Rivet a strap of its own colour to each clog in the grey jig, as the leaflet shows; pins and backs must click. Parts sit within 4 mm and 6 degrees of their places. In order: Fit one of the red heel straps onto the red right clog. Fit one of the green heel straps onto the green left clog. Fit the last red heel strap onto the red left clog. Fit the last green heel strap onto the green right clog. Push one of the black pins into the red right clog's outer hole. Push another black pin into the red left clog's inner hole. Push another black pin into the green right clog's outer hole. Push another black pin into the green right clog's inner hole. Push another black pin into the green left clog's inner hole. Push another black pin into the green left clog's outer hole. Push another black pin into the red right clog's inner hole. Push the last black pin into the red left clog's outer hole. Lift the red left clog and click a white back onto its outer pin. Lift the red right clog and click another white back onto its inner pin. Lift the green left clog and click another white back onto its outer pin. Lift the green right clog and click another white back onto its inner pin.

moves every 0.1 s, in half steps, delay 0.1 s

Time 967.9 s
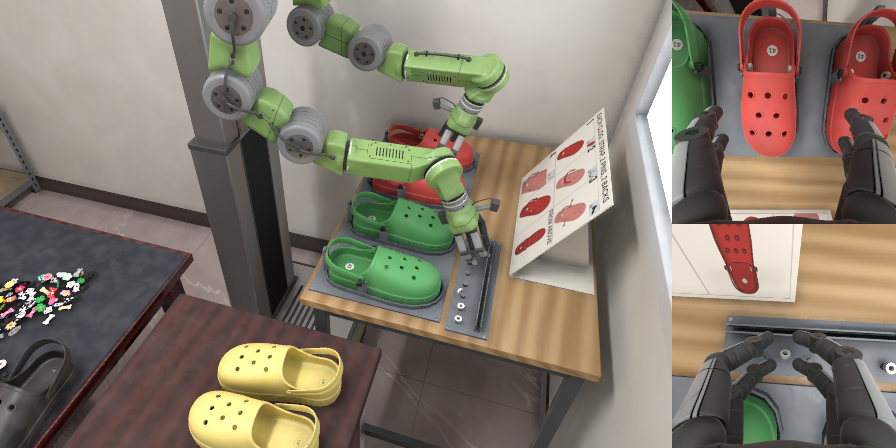C541 R576713468549587490476502403019t518482646i518517646m482518646r482483646e473640483 L564692546469594514532496595126t519575646i518424646m482424645r482576645e513626567

R503498499490492469500
R501500498492494482500
R500500500496498491500
R497500501
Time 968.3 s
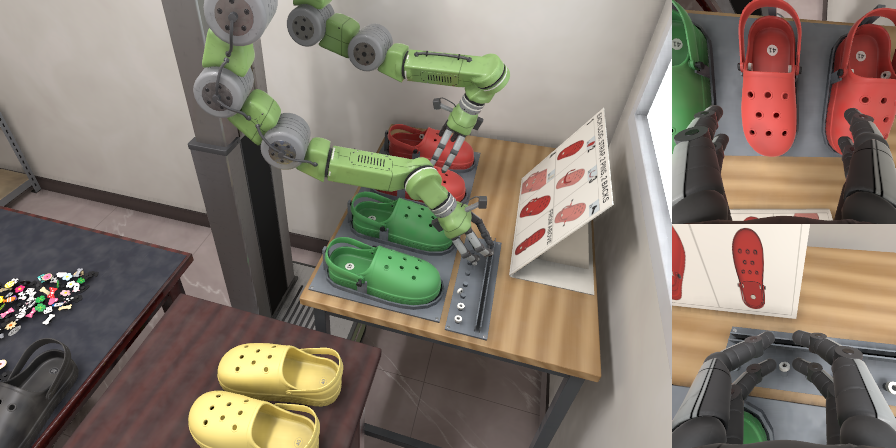C541 R577713468565575487481500402019t518482646i518517646m482518646r482483646e463644485 L564692546469594514532496595126t519575646i518424646m482424645r482576645e513626567

hold
hold
R497508501500500496500
R497518501499502490500
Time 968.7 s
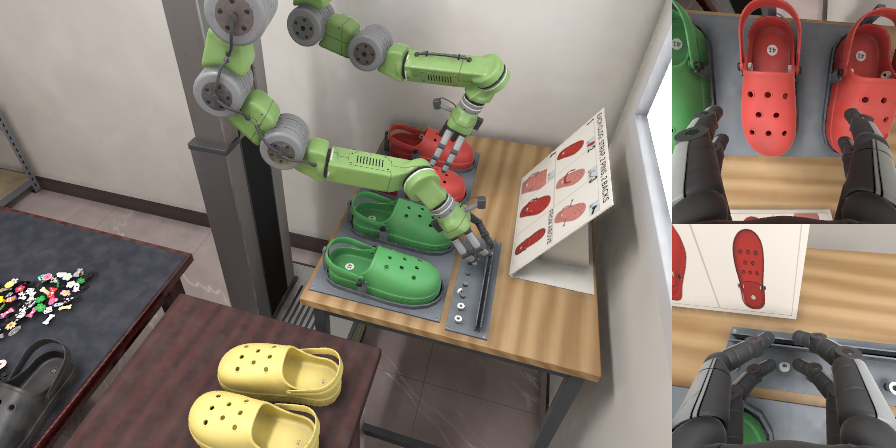C541 R577713468566574487481500402019t518482646i518517646m482518646r482483646e462644485 L564692546469594514532496595126t519575646i518424646m482424645r482576645e513626567

R496524500499502490500
R496524500501500491500
R496520500
R497514501499500497500
